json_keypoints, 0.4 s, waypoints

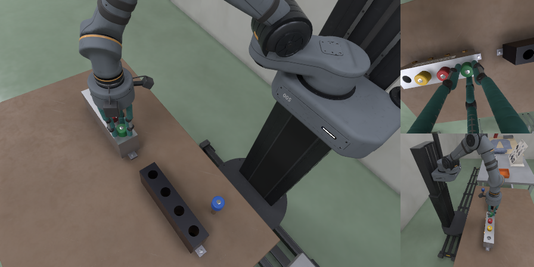R 501 -285 101, 0 0 -100, -51 86 0, 33. Base. Camera 646 152 726, -43 -39 -82, -78 61 12
{"arm": {"points": [501.6, -285.4, 221.1, 514.5, -308.1, 101.0, 487.9, -262.8, 101.1]}, "base": [0.0, 0.0, 0.000]}

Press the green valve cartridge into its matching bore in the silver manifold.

{"arm": {"points": [501.6, -285.4, 223.1, 518.3, -314.7, 103.0, 484.0, -256.2, 103.1]}, "base": [0.0, 0.2, 0.000]}
